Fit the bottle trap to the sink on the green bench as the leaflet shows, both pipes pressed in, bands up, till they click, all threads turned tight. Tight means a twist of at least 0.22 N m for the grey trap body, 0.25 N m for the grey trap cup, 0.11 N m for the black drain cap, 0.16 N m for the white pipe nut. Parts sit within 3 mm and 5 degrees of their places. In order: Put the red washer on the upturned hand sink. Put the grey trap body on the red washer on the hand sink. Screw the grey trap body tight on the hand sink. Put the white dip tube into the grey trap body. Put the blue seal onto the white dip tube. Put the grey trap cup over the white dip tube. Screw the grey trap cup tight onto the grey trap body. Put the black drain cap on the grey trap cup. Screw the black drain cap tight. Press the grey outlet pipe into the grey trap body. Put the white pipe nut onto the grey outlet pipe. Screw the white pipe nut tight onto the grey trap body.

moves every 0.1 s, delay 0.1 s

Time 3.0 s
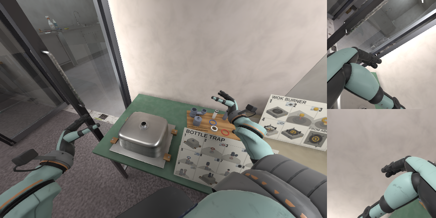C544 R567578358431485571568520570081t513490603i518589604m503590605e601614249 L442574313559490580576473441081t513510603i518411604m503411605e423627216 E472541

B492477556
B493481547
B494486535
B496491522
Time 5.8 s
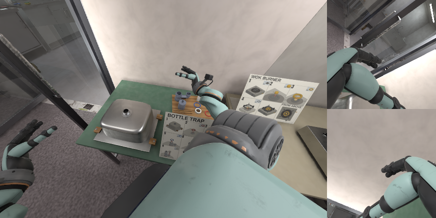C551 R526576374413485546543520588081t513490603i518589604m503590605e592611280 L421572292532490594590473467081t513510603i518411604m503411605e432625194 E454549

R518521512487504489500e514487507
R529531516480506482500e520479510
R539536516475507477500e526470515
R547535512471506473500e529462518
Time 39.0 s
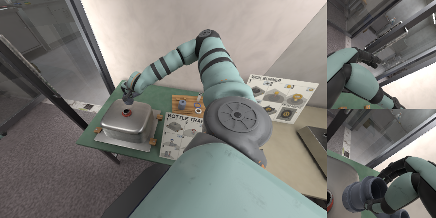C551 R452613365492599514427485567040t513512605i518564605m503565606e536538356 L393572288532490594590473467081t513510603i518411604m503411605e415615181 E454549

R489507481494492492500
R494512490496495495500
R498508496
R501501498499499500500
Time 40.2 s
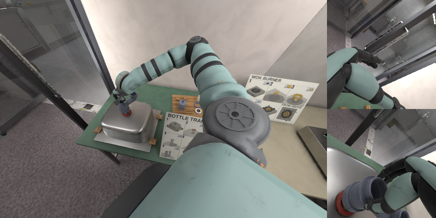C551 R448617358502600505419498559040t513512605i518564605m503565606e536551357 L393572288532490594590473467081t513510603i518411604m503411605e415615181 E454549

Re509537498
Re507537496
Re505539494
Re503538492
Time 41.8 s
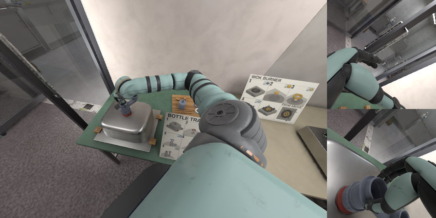C551 R448622358505599510420498560040t513512605i518565605m503565606e538576353 L393572288532490594590473467081t513510603i518411604m503411605e415615181 E454549

R501504499
R500502499
R500501499
hold
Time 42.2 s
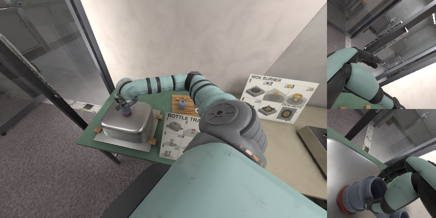C551 R448623359505599510420498560040t513512605i518565605m503565606e538577353 L393572288532490594590473467081t513510603i518411604m503411605e414615181 E454549

hold
R500501500500519500500
R499501500500538500500
R499501500500546499500
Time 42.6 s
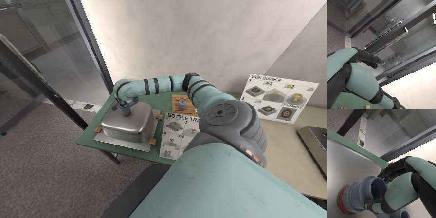C551 R447623359507599508439498579040t513512605i518564605m503565606e532579352 L393572288532490594590473467081t513510603i518411604m503411605e414615181 E454549

R499501501500548499500
R499501501500547500500e459506488
R500501501500542500500
R500501500501526499500
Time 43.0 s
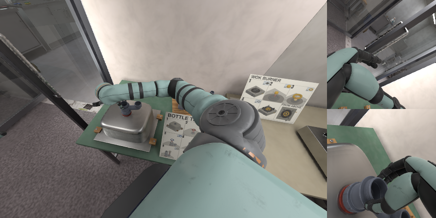C551 R448623359510599502503498600040t512512605i518564605m503565606e516582348 L393572288532490594590473467081t513510603i518411604m503411605e414615182 E454549

hold
hold
hold
R501501500499500500500t502514498i499492499m500495499
Rt499500500i499500500m500499500
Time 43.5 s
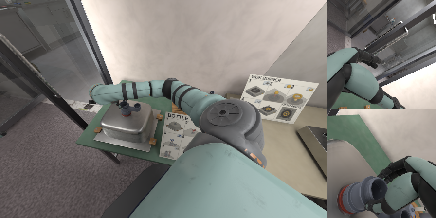C551 R447623359511599502511497599040t512512605i518564605m503565606e514581347 L393572288532490594590473467081t513510603i518411604m503411605e414615181 E454549

R500501499t500499500i500501500m500501500
Rt500499500i500502500m500502500
Rt500499500i501503500m500502500
Rt500498500i501504500m500503500
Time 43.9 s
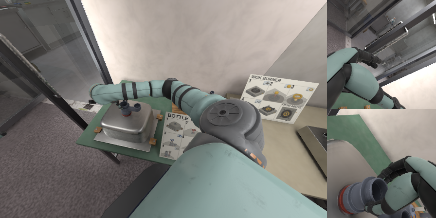C551 R447623359511599501511497599044t511510605i518566605m503567606e514581347 L393572288532490594590473467081t513510603i518411604m503411605e414615181 E454549

Rt501492499i501509500m500509499
Rt502490499i500508500m501511499
Ri500505500m501511499
Rt501497500m501503500
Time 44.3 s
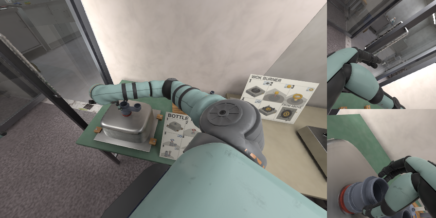C551 R447624359511599501511498599062t512501604i518575605m503577605e514581346 L393572288532490594590473467081t513510603i518411604m503411605e415615181 E454549

R502498499500488501500t500502500m500498500
R503498498499466503500
R503498498498451504500
R503497499498446504500
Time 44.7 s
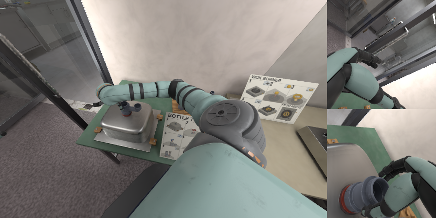C551 R448624359507600503469499595059t513503604i518575605m503575605e526583349 L393572287532490594590473467081t513510603i518411604m503411605e415615181 E454549

R503497500497445504500e548484512
R503498500496444504500
R502498499496444503500
R501497500497445501500
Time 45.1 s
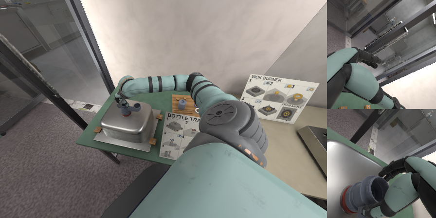C551 R448624358501600502408501540059t513503604i518575605m503575605e543576353 L393571287532490594590473467081t513510603i518411604m503411605e414614181 E454549

R501497501498445501500
R501497501498445501500
R500497500498445501500
R500497499498445501500
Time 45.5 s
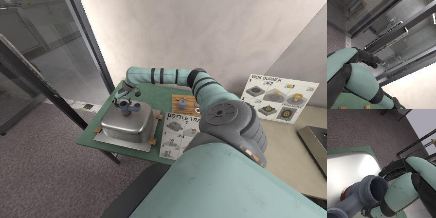C551 R448623359501600501409501459059t513503604i518575605m503575605e539574353 L393572288532490594590473467081t513510603i518411604m503411605e414614181 E454549

R501498498499444500500
R500497498499444500500
R500497499499445500500
R500498499500445500500
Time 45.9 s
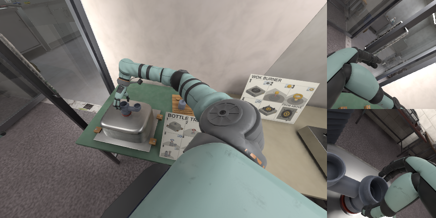C551 R449623359499600499470499405059t513503604i518575605m503575605e518574350 L393572287532490594590473467081t513510603i518411604m503411605e414614181 E454549

R501498498501458499500
R501497498501480499500
hold
hold
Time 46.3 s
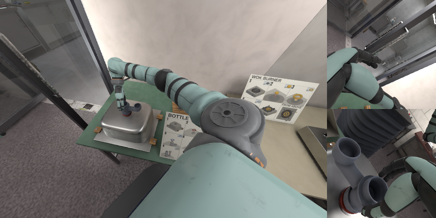C551 R449623359499600499508499400059t513503604i518575605m503575605e507571347 L393572287532490594590473467081t513510603i518411604m503411605e415614181 E454549

hold
hold
hold
R501499499
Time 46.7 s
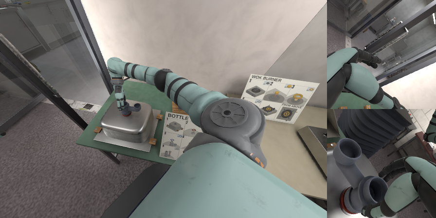C551 R449623359500600500508500400059t513503604i518575605m503575605e506571347 L393572287532490594590473467081t513510603i518411604m503411605e415614181 E454549

hold
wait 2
Rt500508500i500493500m500494500
R501499499t500513500i500488500m500489500
Rt500514500i500487500m500488500
